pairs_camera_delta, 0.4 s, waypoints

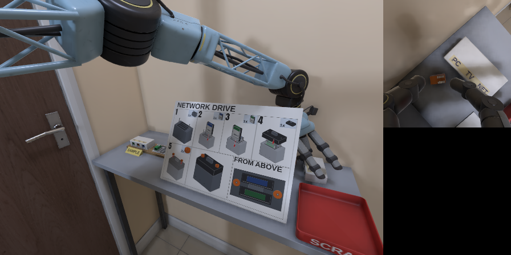R 385 97 643, 35 84 42, 25 35 -90, 42, tips 0 -50 176, 30 126 155, 0 15 178, -30 126 156. Camera 412, -8 -93 -37

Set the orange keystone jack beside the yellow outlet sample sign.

position x=+2 y=+22 z=+12 rotation rx=+0.2 ry=+0.0 rz=-0.1 thumb thumb_x=+0 thumb_y=+0 thumb_z=+1 index index_x=+0 index_y=+0 index_z=+0 middle middle_x=+0 middle_y=+0 middle_z=+0 ring ring_x=+0 ring_y=+0 ring_z=+0
